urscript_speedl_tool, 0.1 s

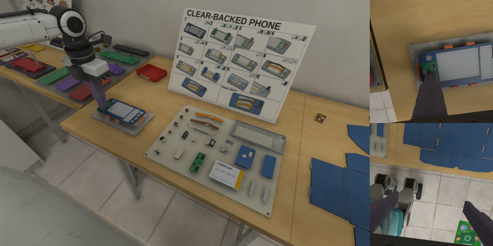R 367 87 -39, 0 100 0, 88 0 -47, 128. L -279 396 471, 0 100 0, 88 1 -48, 0. Base. Head 28 46. Camera 1286, 0 72 70, 100 0 0

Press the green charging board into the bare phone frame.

speedl(in_tool([0.000, 0.000, 0.000, 0.00, 0.00, 0.00]), a=5) # right
rq_move(0) # right
speedl(in_tool([-0.002, 0.004, -0.063, 0.00, -0.01, 0.61]), a=5) # left
rq_move(254) # left
set_base([0.000, 0.000, 0.00])
set_head([0.00, 0.00])
